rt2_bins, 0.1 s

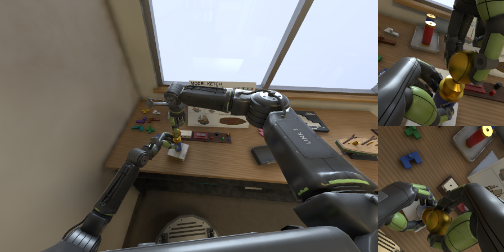R 501 19 182, -47 -4 -88, 88 6 -47, 35, tips 16 21 124, 24 71 126, 6 71 125, -10 40 61, -21 40 55. L 499 26 106, 15 -80 -59, -98 -17 -1, 33, tips 15 -23 124, 21 -71 126, 4 -70 125, -12 -65 122, -28 -67 110. Base. Head -5 48. Camera 101 -7 669, 67 -6 -74, -9 -100 0

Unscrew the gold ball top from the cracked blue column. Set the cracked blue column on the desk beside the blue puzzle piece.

0 128 128 128 128 129 173 200 128 128 128 128 128 128 128 128 128 128 128 127 128 128 127 128 128 128 128 128 128 208 128 128 128 128 128 128 128 128 128 128 128 128 128 128 128 128 128 128 128 128
